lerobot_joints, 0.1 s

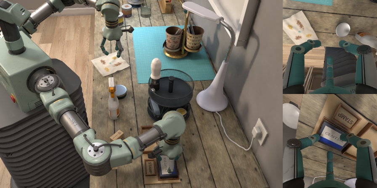R joints 101 101 -98 93 -129 114 83, 279 -647 70, 0 0 -100, 61 79 0, 59, tips 0 -37 146, 32 19 146, -32 19 146. L joints 114 1 -93 84 -102 110 -43, 444 -79 226, 0 0 -100, 0 -100 0, 53, tips 0 35 147, 30 -17 147, -30 -17 147. Torso joints 242. Base. Camera -227 -1061 1065, 47 55 -69, 76 -65 0
{"right_j1.pos": 100.9, "right_j2.pos": 100.5, "right_j3.pos": -97.9, "right_j4.pos": 93.5, "right_j5.pos": -129.2, "right_j6.pos": 113.6, "right_j7.pos": 83.1, "right_grip.pos": 41, "right_thumb_x.pos": 0.0, "right_thumb_y.pos": -37.4, "right_thumb_z.pos": 146.2, "right_index_x.pos": 32.5, "right_index_y.pos": 18.8, "right_index_z.pos": 146.3, "right_middle_x.pos": -32.4, "right_middle_y.pos": 18.6, "right_middle_z.pos": 146.5, "left_j1.pos": 113.5, "left_j2.pos": 1.5, "left_j3.pos": -92.9, "left_j4.pos": 84.4, "left_j5.pos": -101.8, "left_j6.pos": 109.6, "left_j7.pos": -43.0, "left_grip.pos": 37, "left_thumb_x.pos": 0.0, "left_thumb_y.pos": 34.9, "left_thumb_z.pos": 146.7, "left_index_x.pos": 29.9, "left_index_y.pos": -17.0, "left_index_z.pos": 147.0, "left_middle_x.pos": -29.9, "left_middle_y.pos": -17.0, "left_middle_z.pos": 147.0, "t1.pos": 241.7, "forward.pos": 0.0, "left.pos": 0.0, "turn_left.pos": 0.0}

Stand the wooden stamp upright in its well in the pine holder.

{"right_j1.pos": 100.8, "right_j2.pos": 100.5, "right_j3.pos": -97.8, "right_j4.pos": 93.4, "right_j5.pos": -129.2, "right_j6.pos": 113.7, "right_j7.pos": 82.9, "right_grip.pos": 33, "right_thumb_x.pos": 0.0, "right_thumb_y.pos": -30.8, "right_thumb_z.pos": 144.7, "right_index_x.pos": 25.6, "right_index_y.pos": 14.3, "right_index_z.pos": 144.4, "right_middle_x.pos": -24.5, "right_middle_y.pos": 14.1, "right_middle_z.pos": 144.5, "left_j1.pos": 113.5, "left_j2.pos": 1.5, "left_j3.pos": -92.9, "left_j4.pos": 84.4, "left_j5.pos": -101.8, "left_j6.pos": 109.6, "left_j7.pos": -43.0, "left_grip.pos": 38, "left_thumb_x.pos": 0.0, "left_thumb_y.pos": 34.7, "left_thumb_z.pos": 146.6, "left_index_x.pos": 30.3, "left_index_y.pos": -17.1, "left_index_z.pos": 147.0, "left_middle_x.pos": -30.3, "left_middle_y.pos": -17.1, "left_middle_z.pos": 147.0, "t1.pos": 241.7, "forward.pos": 0.0, "left.pos": -0.1, "turn_left.pos": 0.0}
